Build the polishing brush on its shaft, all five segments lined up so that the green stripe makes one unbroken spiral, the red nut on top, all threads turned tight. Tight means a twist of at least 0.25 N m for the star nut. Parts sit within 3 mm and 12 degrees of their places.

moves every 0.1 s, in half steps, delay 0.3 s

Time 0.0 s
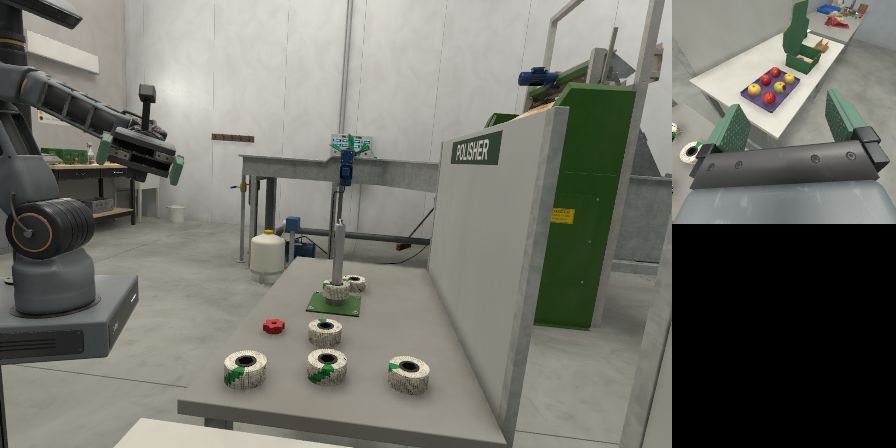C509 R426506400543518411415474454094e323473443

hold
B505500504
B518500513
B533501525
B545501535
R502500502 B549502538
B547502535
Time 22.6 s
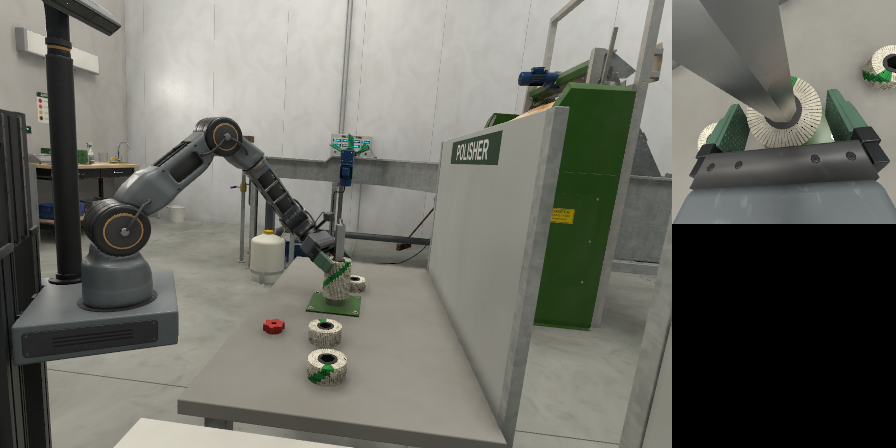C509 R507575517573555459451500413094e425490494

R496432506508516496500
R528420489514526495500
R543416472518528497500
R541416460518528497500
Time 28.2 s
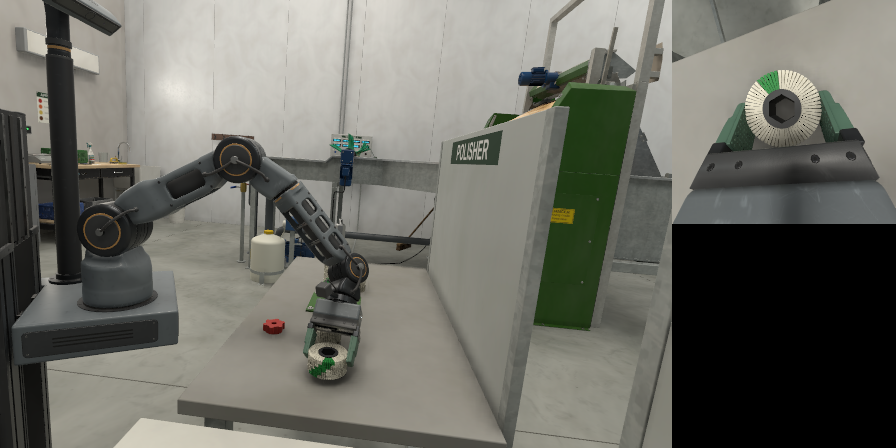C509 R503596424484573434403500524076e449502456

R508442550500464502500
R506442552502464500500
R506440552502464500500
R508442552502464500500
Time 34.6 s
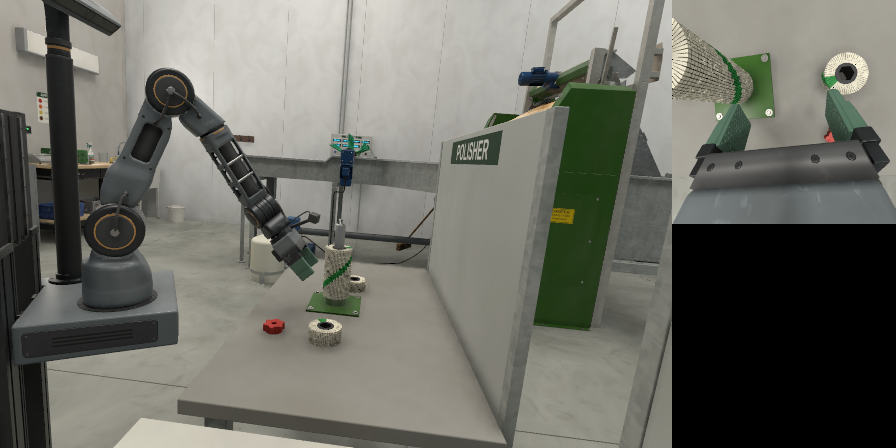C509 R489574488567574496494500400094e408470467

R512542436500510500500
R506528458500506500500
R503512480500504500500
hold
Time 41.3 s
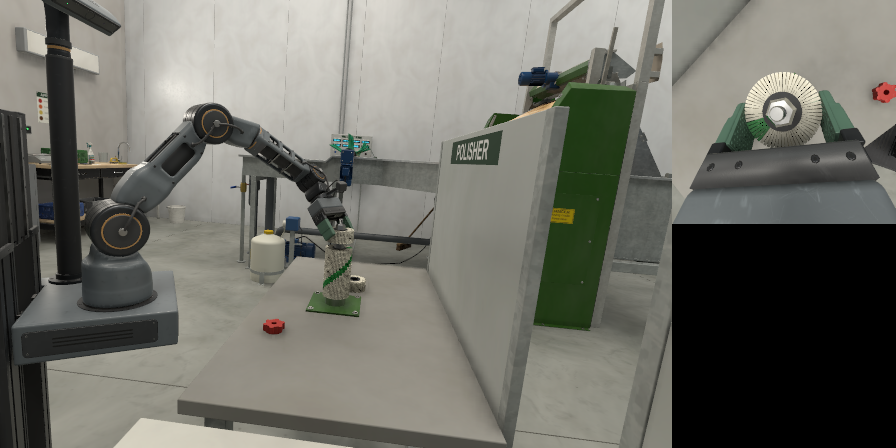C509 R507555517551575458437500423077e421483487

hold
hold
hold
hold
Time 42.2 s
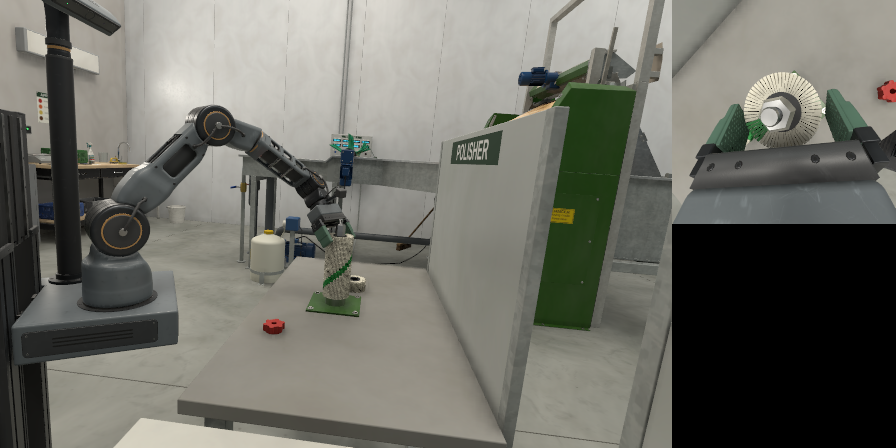C509 R507558517551576459437500423094e423485488

R462490556498482500500
R471522569498470500500
R485546573500466498500
R501556568500464498500
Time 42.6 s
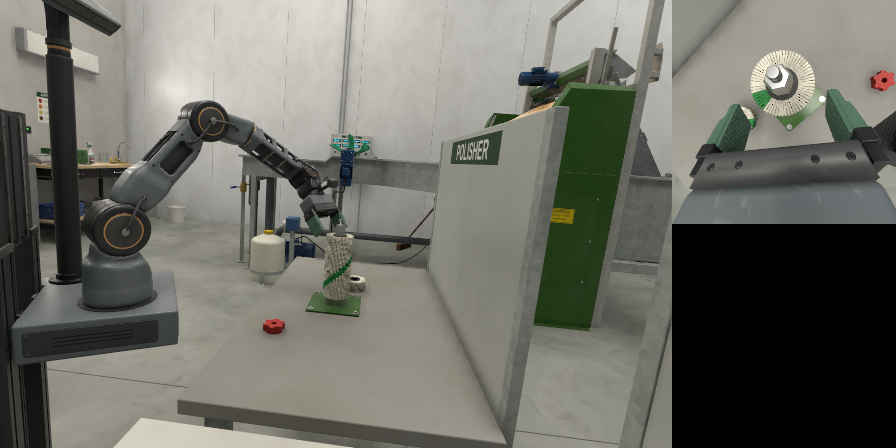C509 R500551523552575459438500422094e417482488

R516562559500464498500
R530564553500464498500
R540564543500464498500
R547564534500464498500
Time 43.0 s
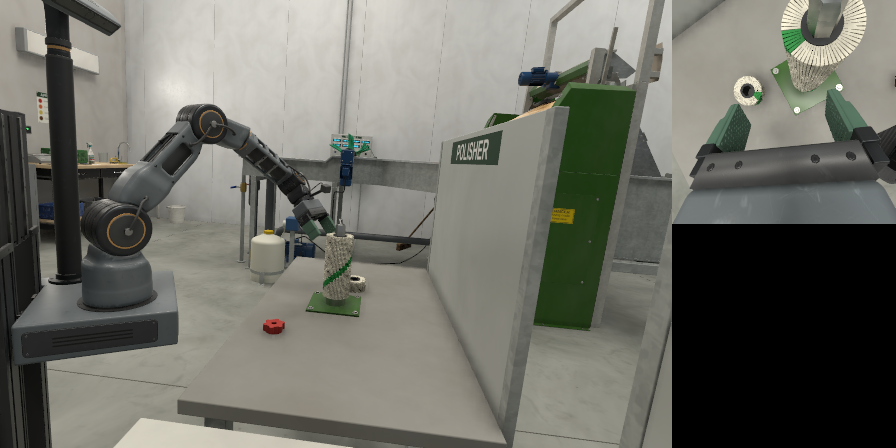C509 R496559538561575472459500409094e416484494

R551564524500464498500
R553560520502464498500
R551558514502464498500
R548554510500466498500
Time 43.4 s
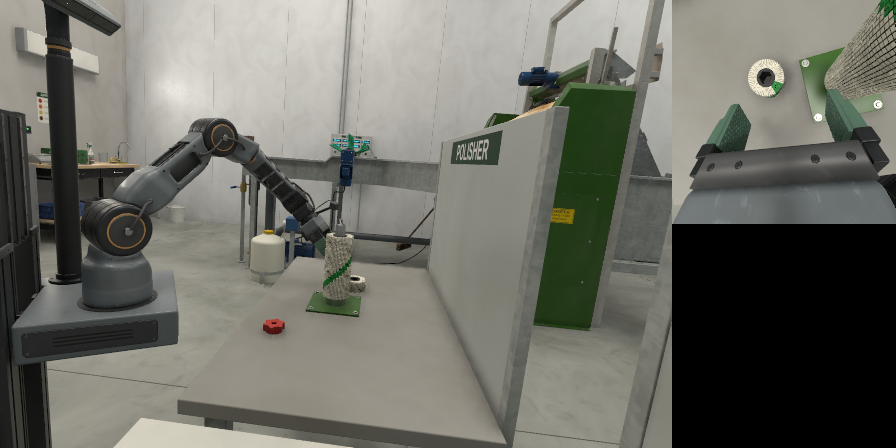C509 R503573548567574489484500401094e422492499

R538542507500476498500
R526526505502484498500
R514512501
R504504500500496500500
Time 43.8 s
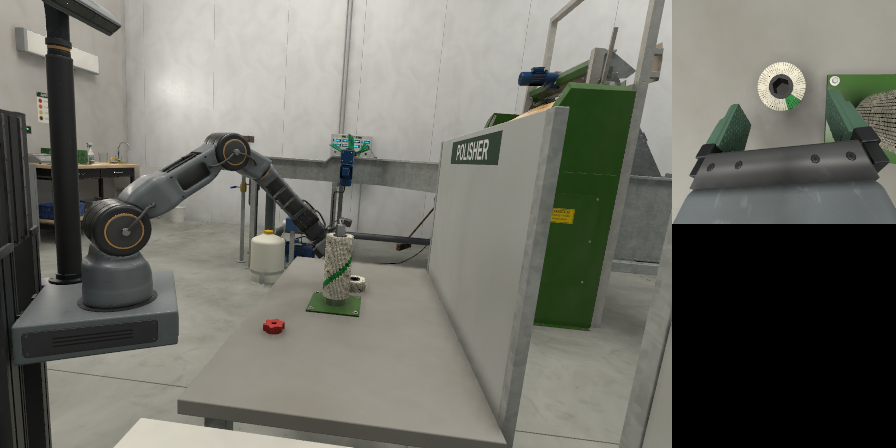C509 R513586552568573507510500401094e430500500

hold
hold
hold
hold
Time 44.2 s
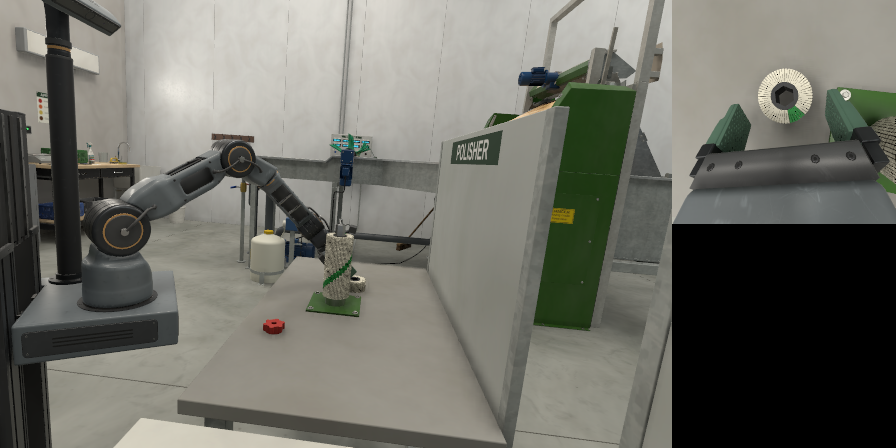C509 R517590553568573512518500402094e433503500

hold
R508516502
R516534503
R524544503500502500500
R526540503
R522534503
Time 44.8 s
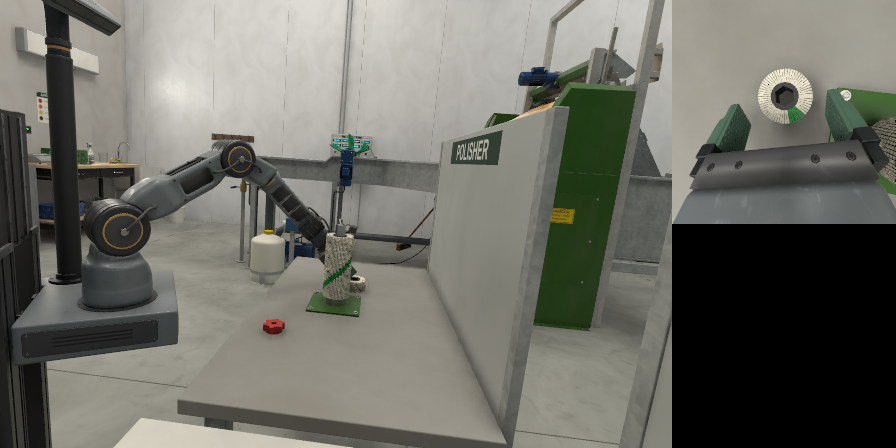C509 R517591553568573512518500402094e433504500

R516524503
R508512502
hold
hold
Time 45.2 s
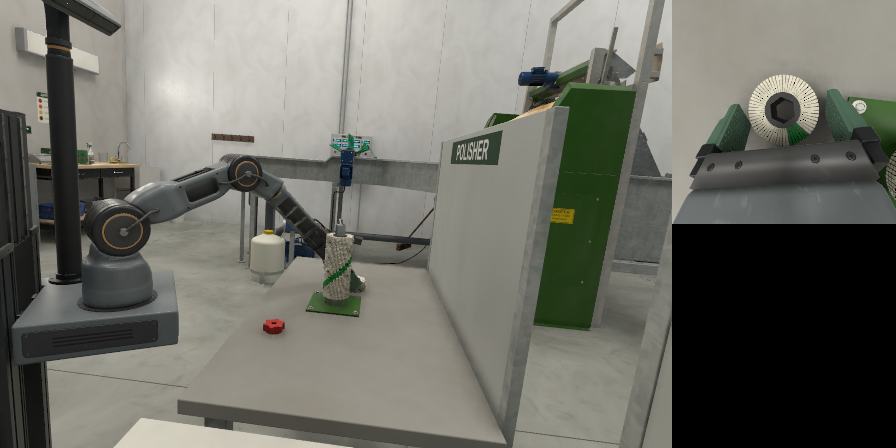C509 R523600554568573512517500401094e437513502

R500500500500500500473
hold
hold
hold
hold
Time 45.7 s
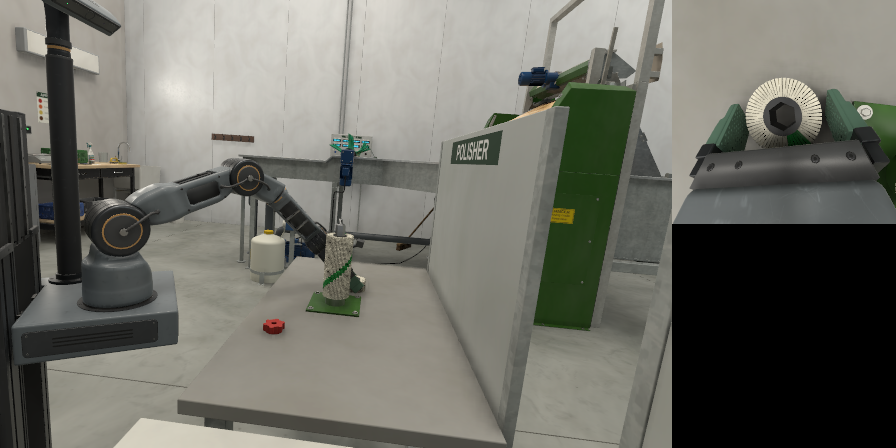C509 R524601554568573512517500402094e438515503

hold
hold
hold
R500476500
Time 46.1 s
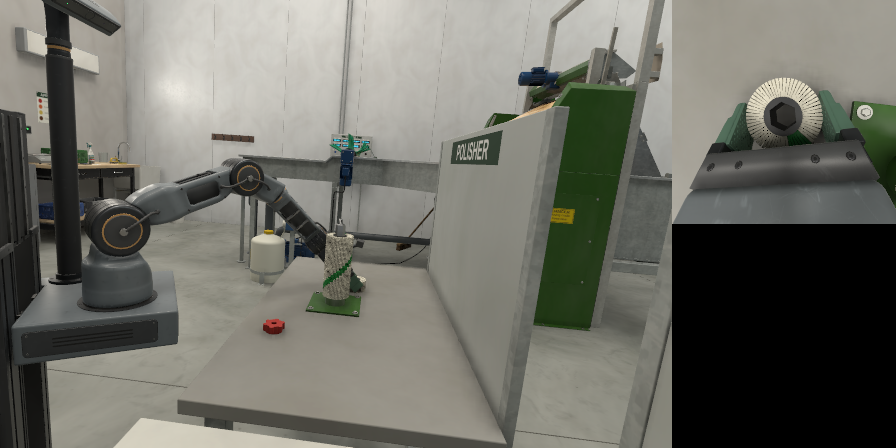C509 R524601554568573512517500402077e438515503

R498450500500502500500
R496426496500516500500
R494416494500530498500
R490414492500534498500
R488416488500536498500
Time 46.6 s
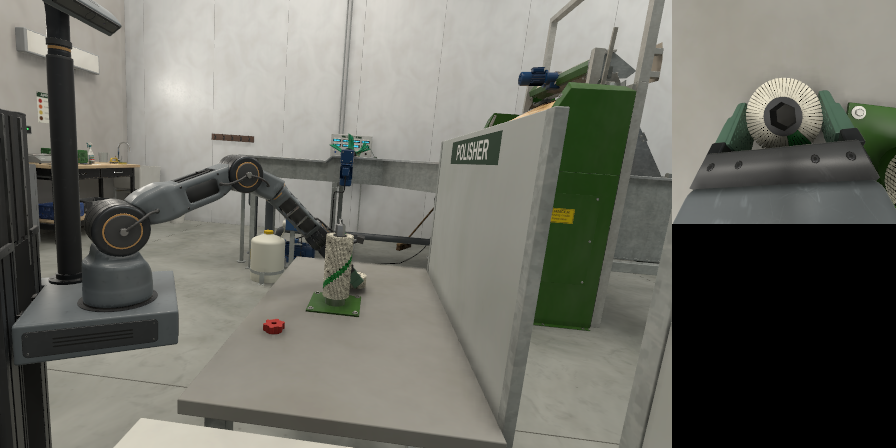C509 R524596554568573512517500401077e437512502

R485416487500538498500
R485416487500538500500
R483414483500536500500
R479412479500536498500
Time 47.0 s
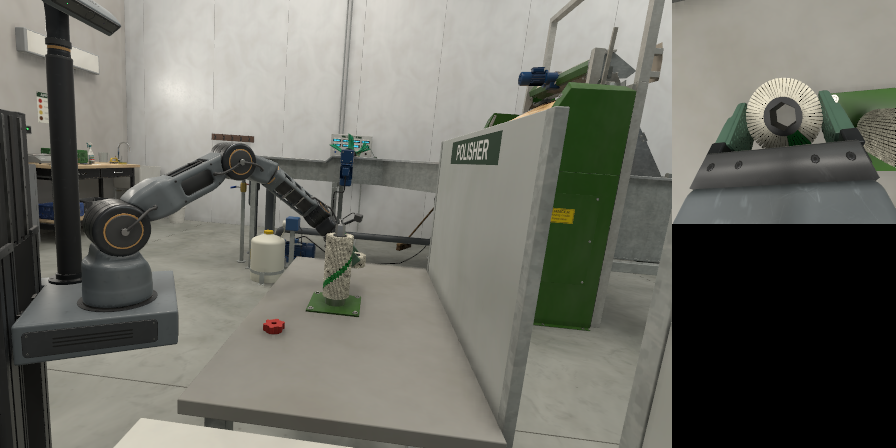C509 R522578552570572495493500400077e432504502

R477412473500538498500
R477414469500538498500
R479416463500538500500
R478420457500536500500
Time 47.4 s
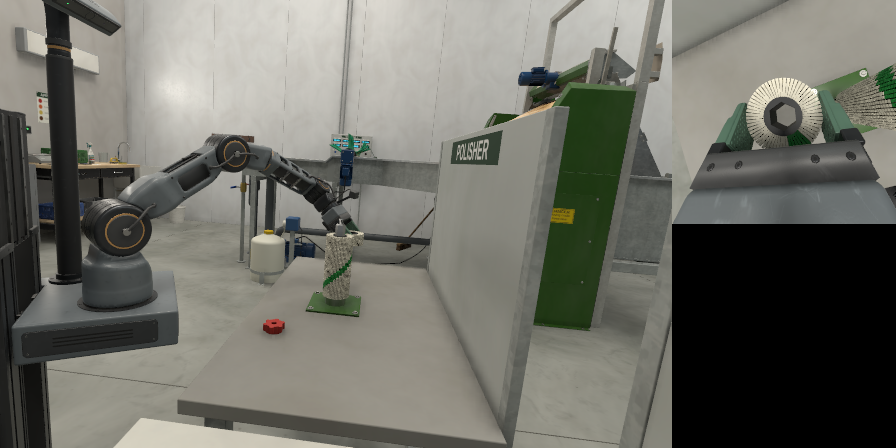C509 R518559549566571476466501406077e428499501

R478428449500536500500
R478438443500538500500
R482456437500538502500
R485474431500538502500
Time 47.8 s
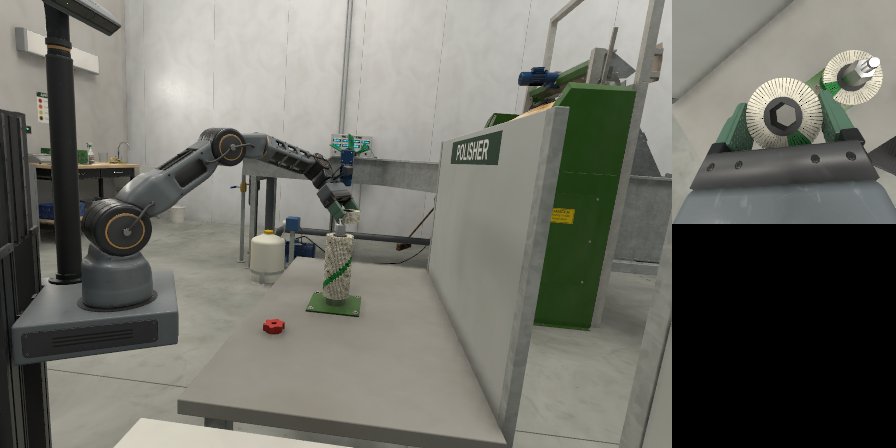C509 R513541541557571459441501419077e426496500

R487494428500536502500
R489510430500532504500
R492516446500526502500
R495516464500518500500
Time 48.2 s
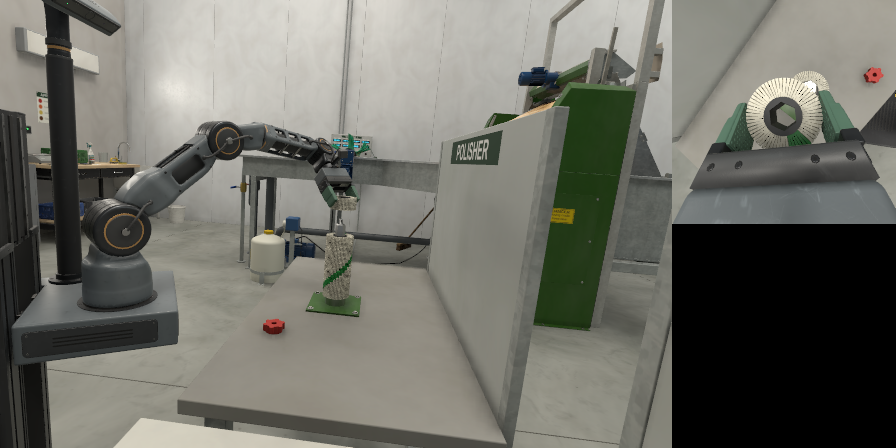C509 R509531527543572445421501439077e426492496

R497510482500508500500
hold
hold
hold
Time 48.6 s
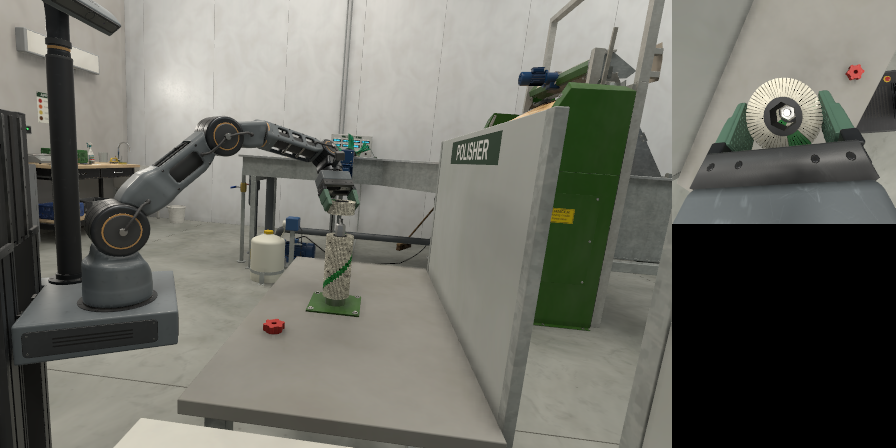C509 R507533515531572438411500455077e427490491

hold
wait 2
R502512502
R504526506
R504534506500502500500
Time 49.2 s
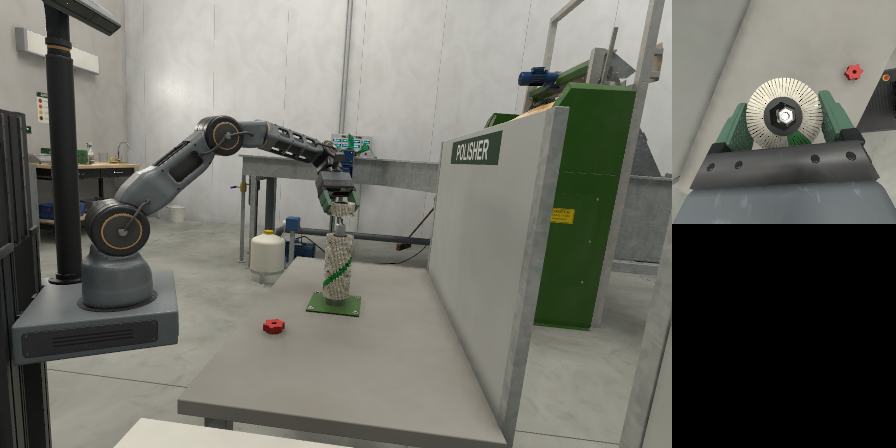C509 R507534515530572438410500456077e427490491

R502532502
R500532498
R500536498
R500538500
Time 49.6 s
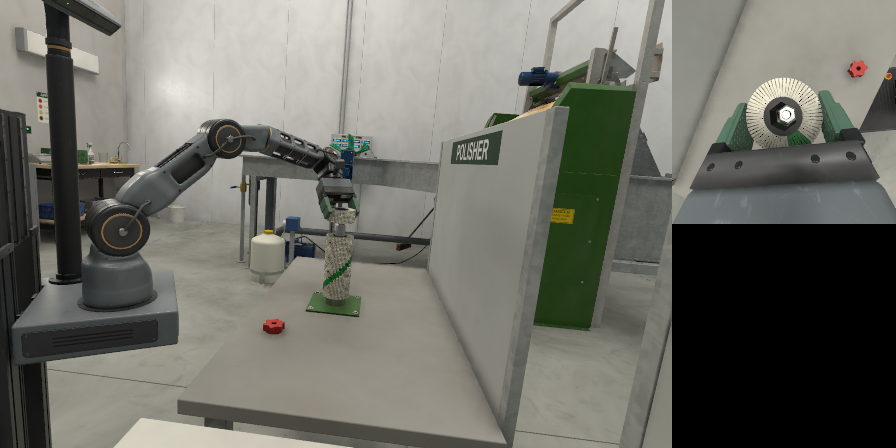C509 R508539516530572438410500457077e428492492

R500534500500500500517
R500518500
R500506500
hold
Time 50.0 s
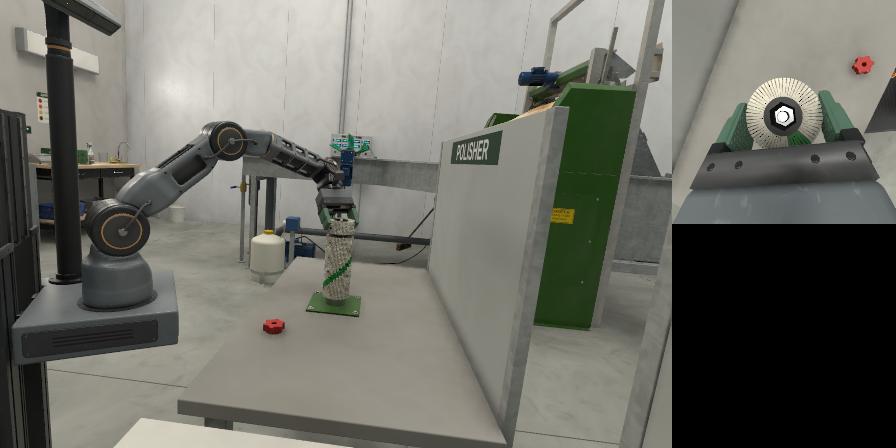C509 R508547515530572438410500457077e429493493

hold
hold
hold
hold
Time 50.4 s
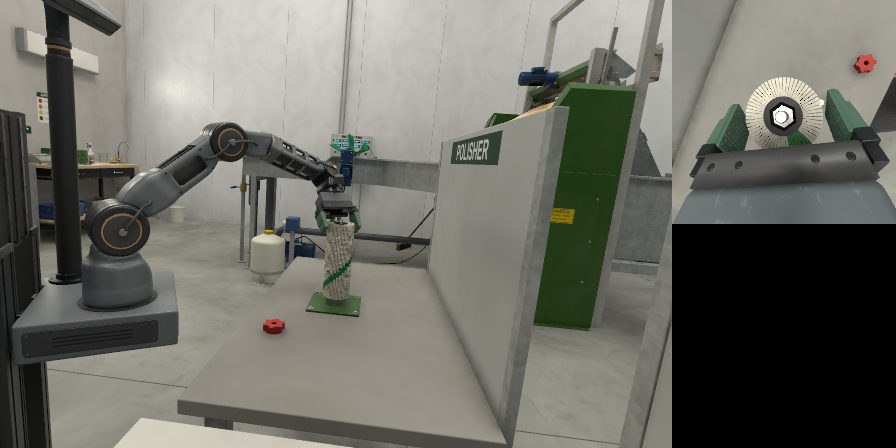C509 R508549515530572438410500457094e429493493

R493486514
R485470531
R476458543502498502500
R465454539504498504500
R444454510512492510500
R425462475521486513500
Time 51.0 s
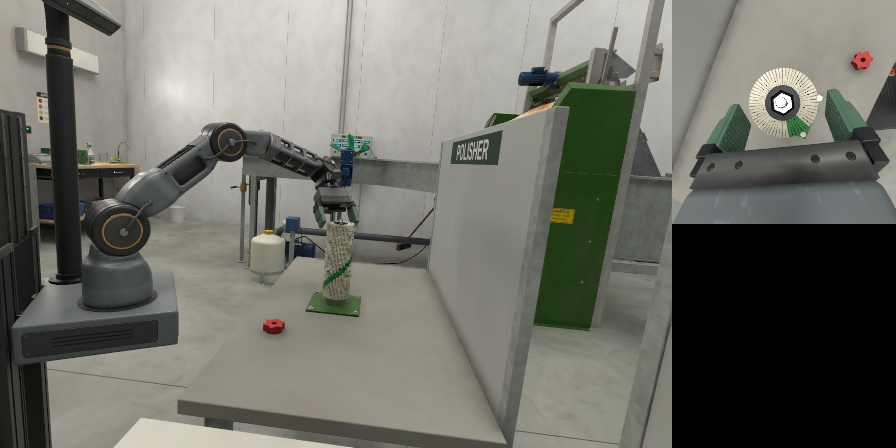C509 R505545520530572438410500457094e428493494

R418480447525484515500
R424504437523484517478
R435528430523484517500
R445544426523484517500
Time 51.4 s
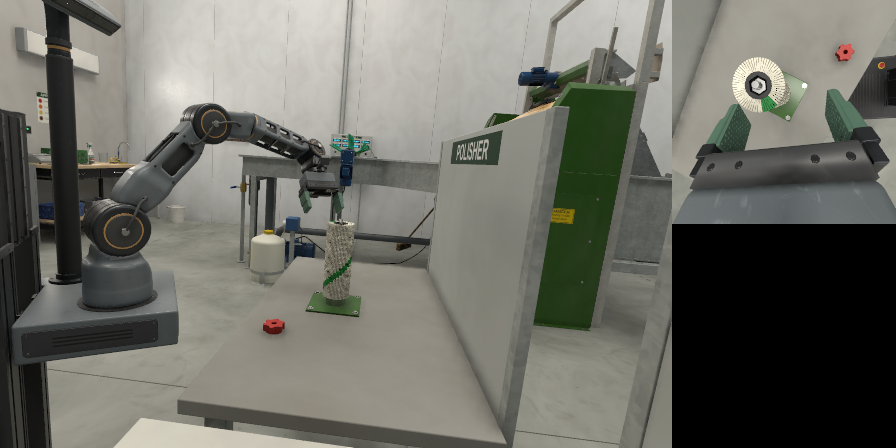C509 R492536519529581449414499450094e419483489

R455560428521484519500
R467570433517486519500
R476576437517486517500
R482580437517486517500
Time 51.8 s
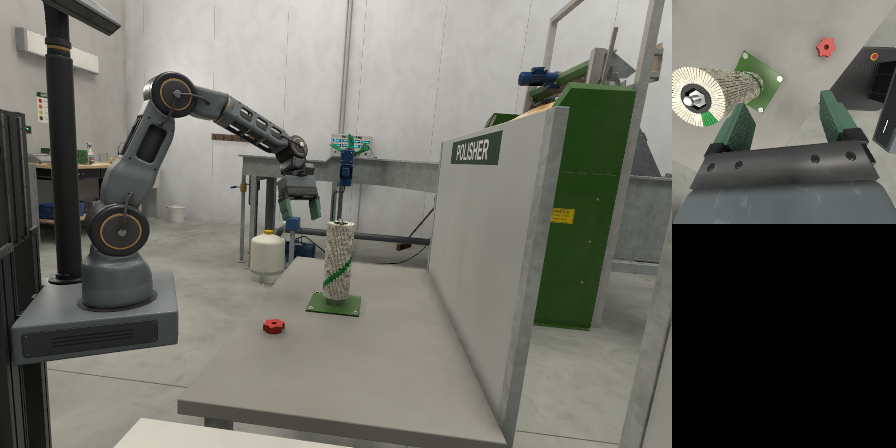C509 R479543504523591467421497439076e405471473

R486582439517488517500
R488584440517490515500
R488584440517490513500
R486582443516490511500
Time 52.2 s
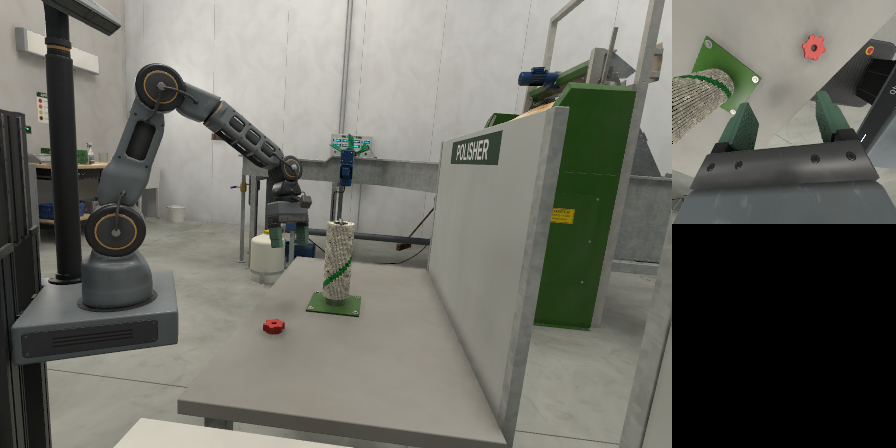C509 R474560489512597480429495430072e402469466

R488578444514490509500
R488574446512492508500
R490558458510494506500
R495538474506494502500
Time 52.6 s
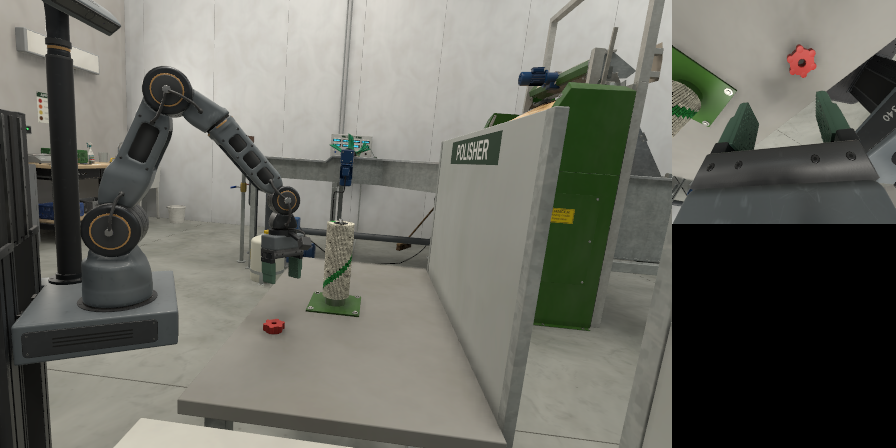C509 R471578477503600494434497425072e409470463

R498518488
hold
R500498500500500500500
hold
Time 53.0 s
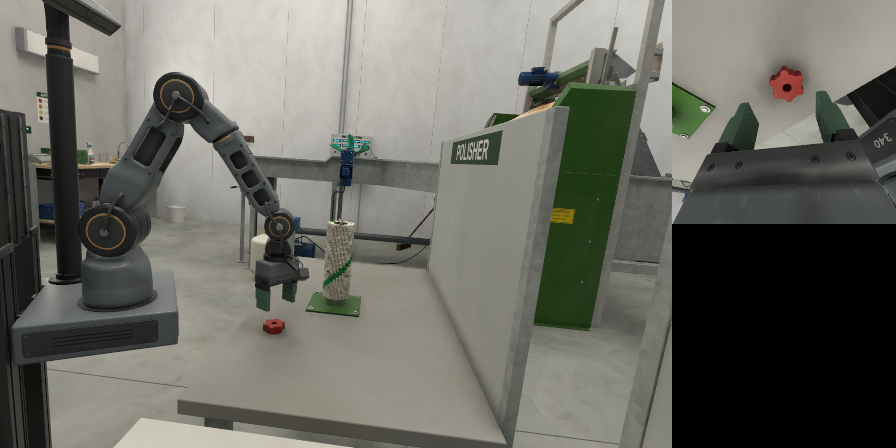C509 R470589469500600500438500421072e417473460

hold
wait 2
R498520498
R498542498
R498554498
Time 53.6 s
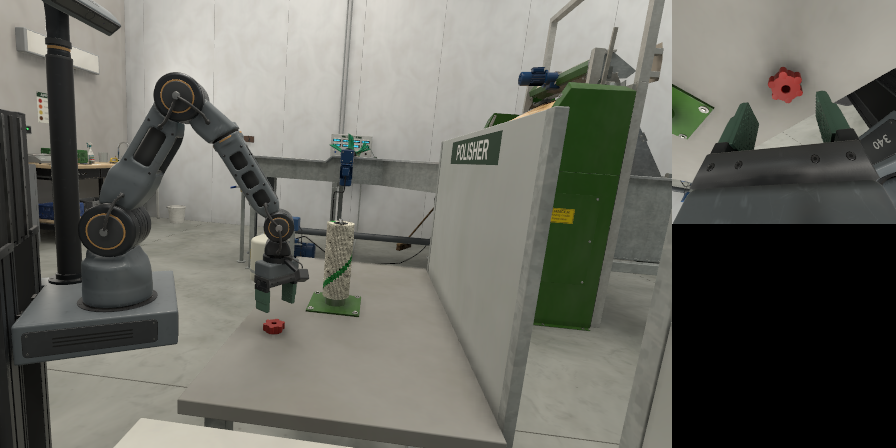C509 R470589469500600500438500421072e417473460

R498556498
R498546500
R500532500
R500516500
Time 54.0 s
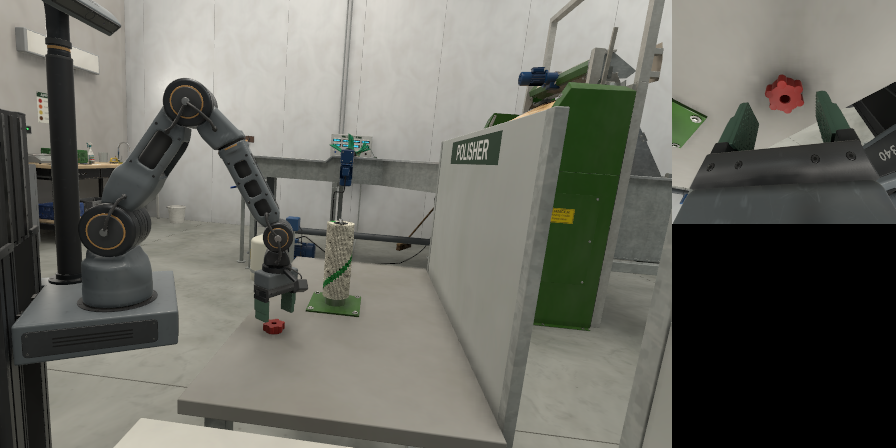C509 R470597468500600500438500421072e422476461

hold
hold
R500498500500500500466
R500500500
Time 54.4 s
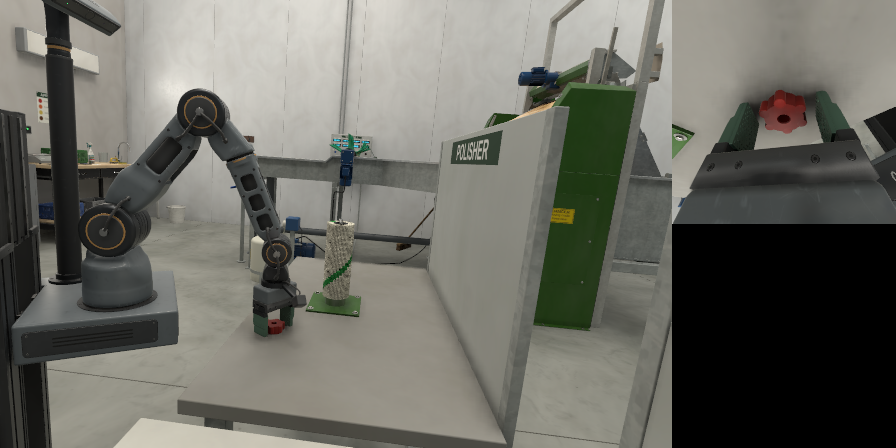C509 R469604468500600500438500421072e428480462

hold
hold
hold
hold
hold
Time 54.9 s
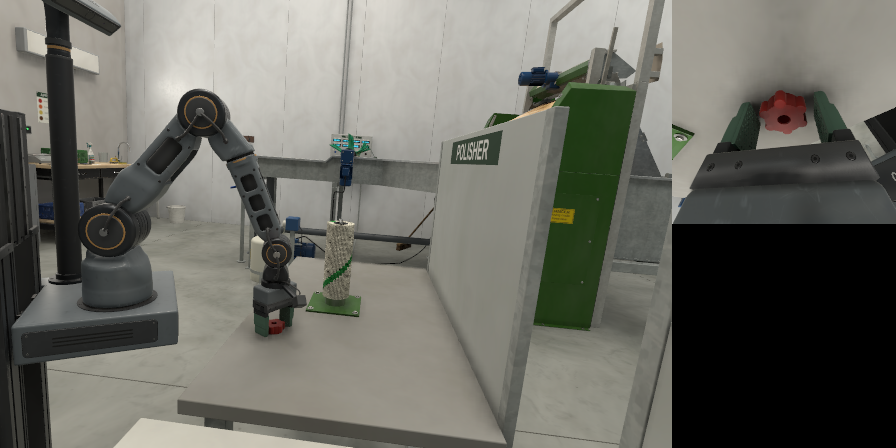C509 R469605468500600500438500421063e428480462

hold
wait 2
R500476500
R502448502
R509422514500498500500
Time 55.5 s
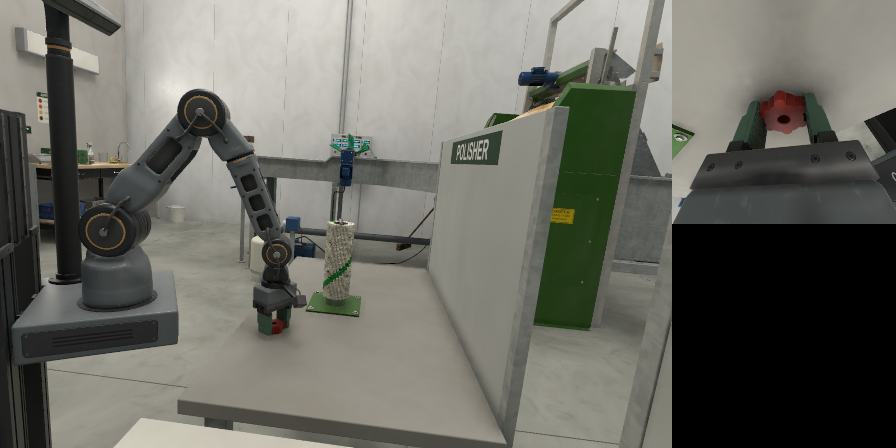C509 R469605468500600500438500421047e428480462

R517408527500496502500
R523402533500496502500
R525404535500496500500
R527404537502496500500
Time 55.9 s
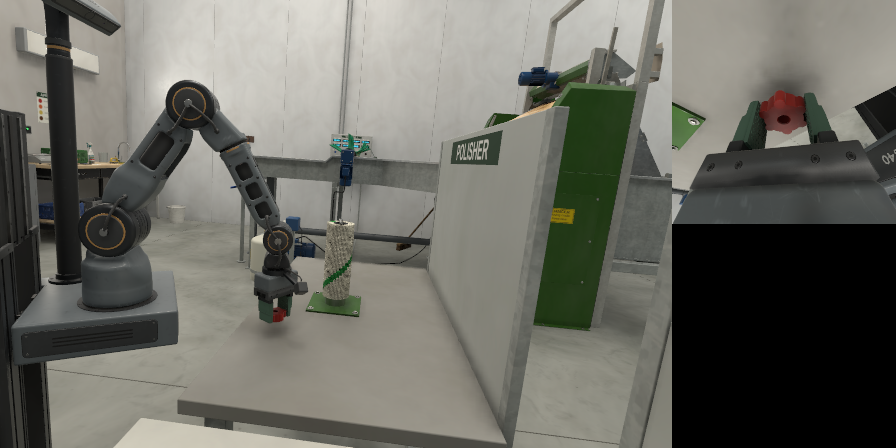C509 R470594469500600500439500421047e421476461

R528404539502496500500
R528404539502496500500
R530408541500496500500
R532410545500496500500
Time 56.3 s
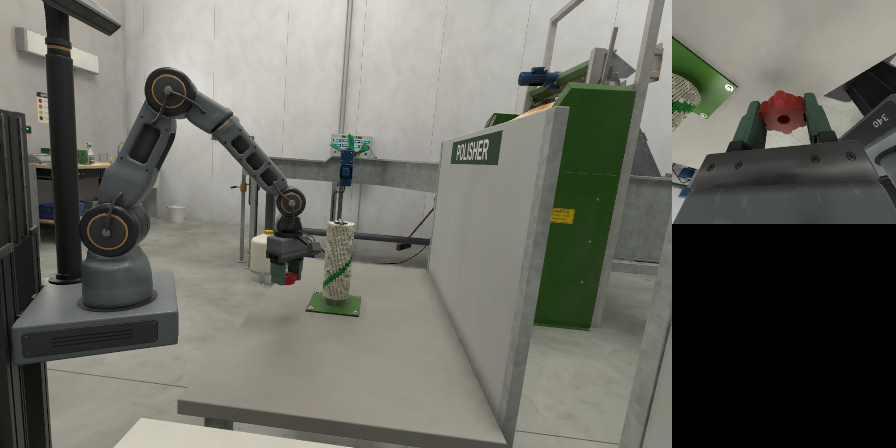C509 R475573477500600500441500419047e410471461

R534414549500496500500
R540420554500494500500
R544428562500494500500
R551442570500492502500
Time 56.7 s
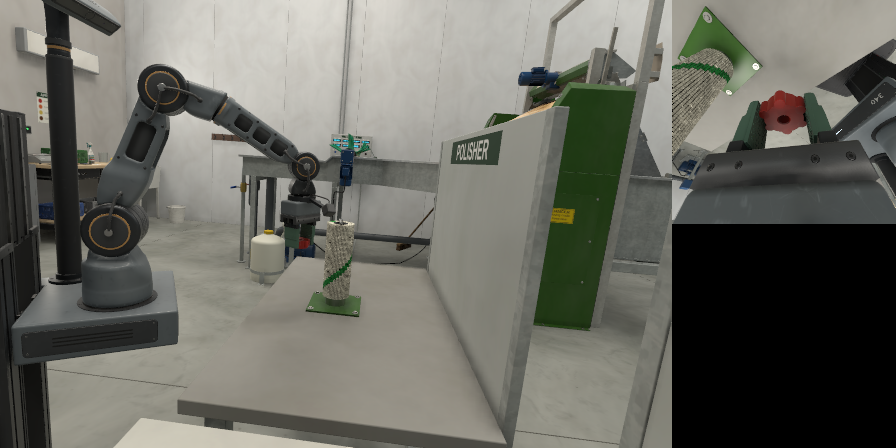C509 R482552486500600501443500418047e407470463

R555456578500490502500
R557474582500490500500
R553484578500492500500
R540492560500492498500
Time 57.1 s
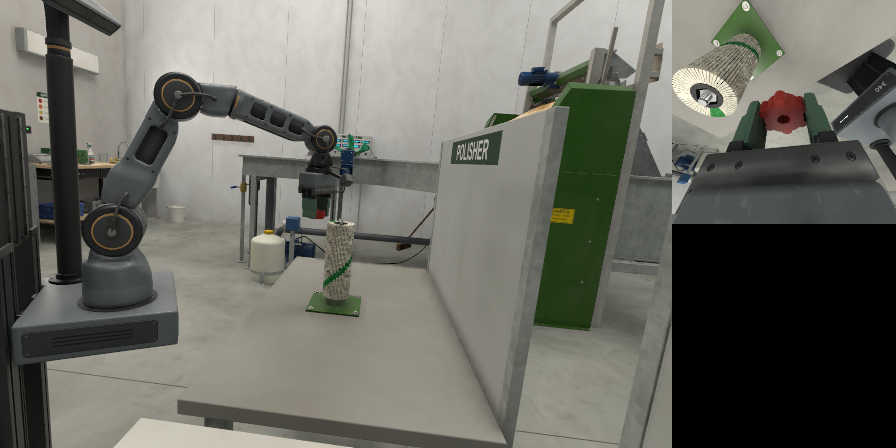C509 R491536500499600500447500415047e414473468

R528496541
R513498522
hold
hold
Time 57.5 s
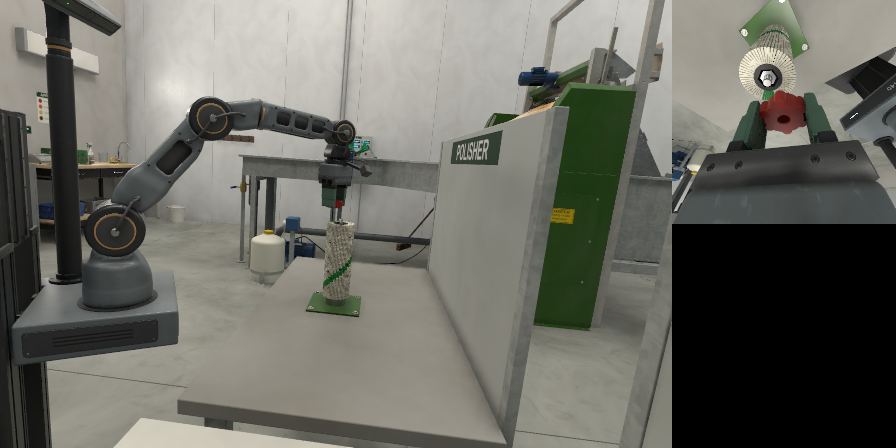C509 R501532516499600499453499412047e426482477

hold
hold
hold
hold
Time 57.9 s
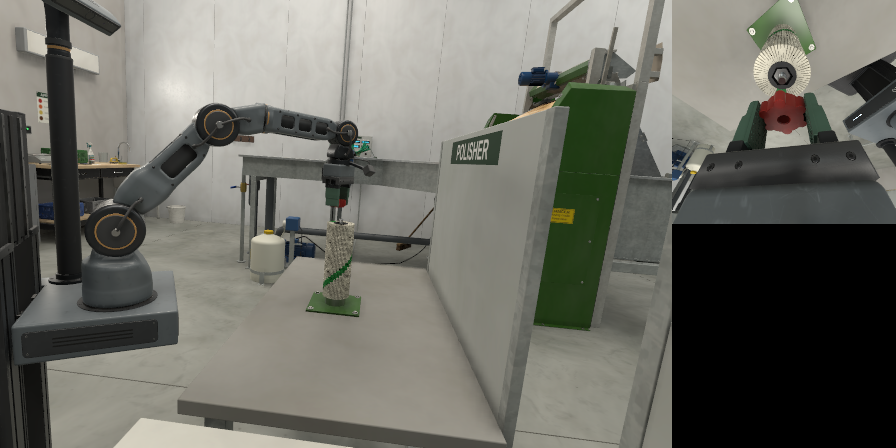C509 R503532519500600500454500411047e428485479

R510510494
R518522489
R520530489
R514530491500498500500
R506526496
R502520498
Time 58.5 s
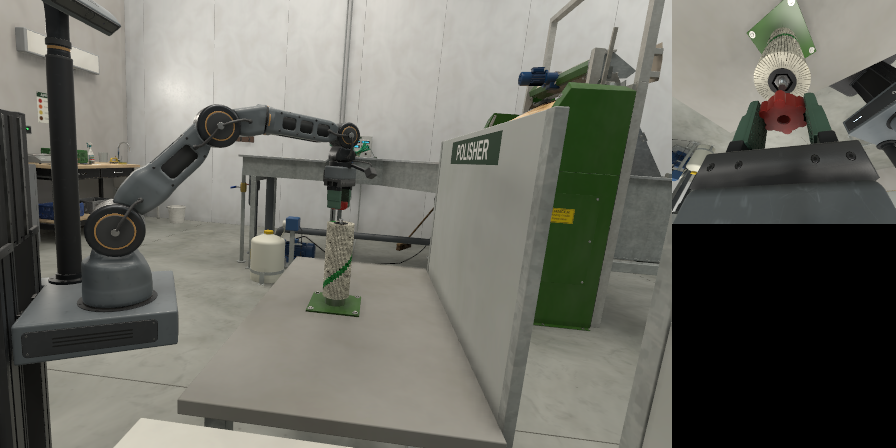C509 R505534518500600500454499411047e430486479

R500516500
R500514500
hold
hold
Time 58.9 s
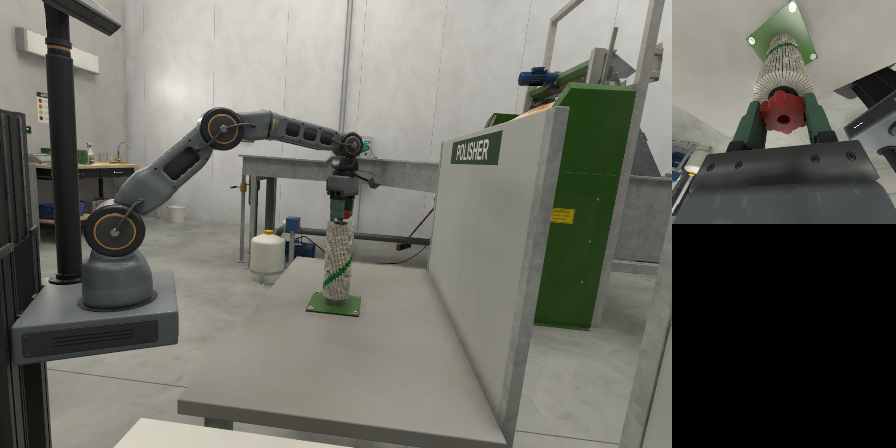C509 R507540517500600500455499411047e431487479

R500502498500540500500
R500502498500578500500
R500502498500598500500
R500502498500606500500
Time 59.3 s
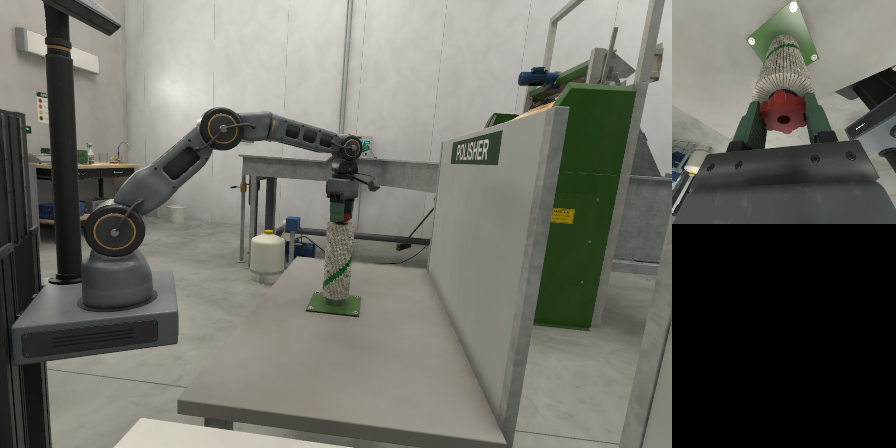C509 R507541517500600500455500411047e431487479

R500502498500610502500
R500502498500610500500
R500502498500608500500
R500502498502608500500
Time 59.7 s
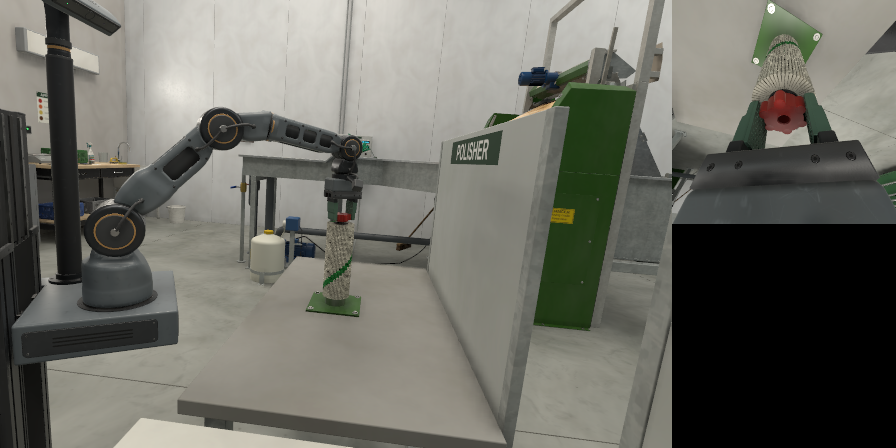C509 R507542517500600500409500459047e431487479

R500502498502610500500
R500502498502610500500
R500502498502610500500
R500502498502610500500
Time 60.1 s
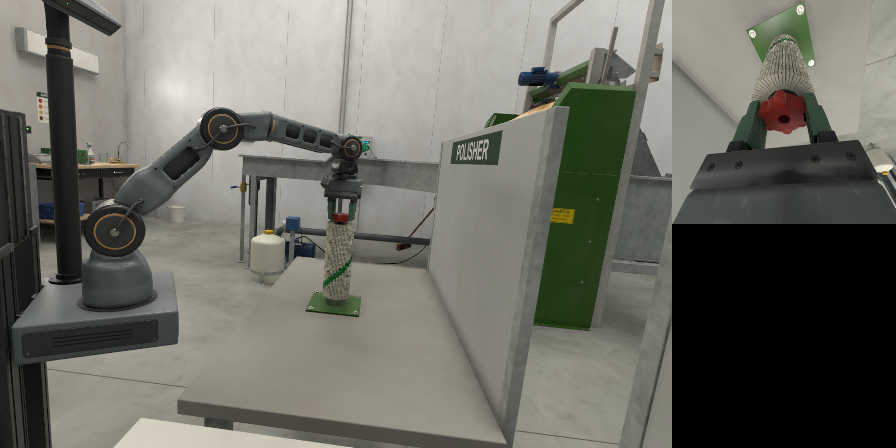C509 R507542517500600500407500538047e431487479

R500502498502610500500
R500502498502610500500
R500502498502610500500
R500502498502610500500
